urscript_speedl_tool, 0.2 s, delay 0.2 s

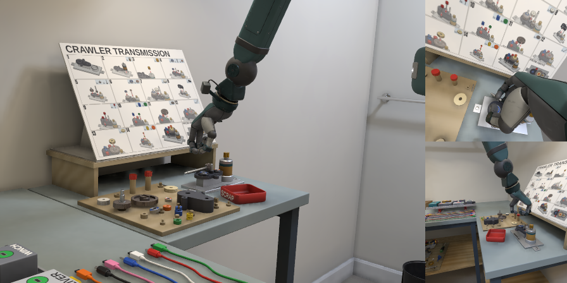R -23 246 1225, -10 95 -30, -51 21 83, 5, tips 18 32 107, 18 62 107, 6 43 75. Base. Camera 336, 1 17 99, 100 -5 0

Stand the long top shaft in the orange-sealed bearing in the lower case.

speedl(in_tool([-0.086, 0.056, 0.000, 0.02, 0.20, 0.46]), a=5)
rq_move(240)
set_thumb([0.000, 0.000, 0.000])
set_index([0.000, 0.000, 0.000])
set_middle([0.000, 0.000, 0.000])
set_base([0.000, 0.000, 0.00])
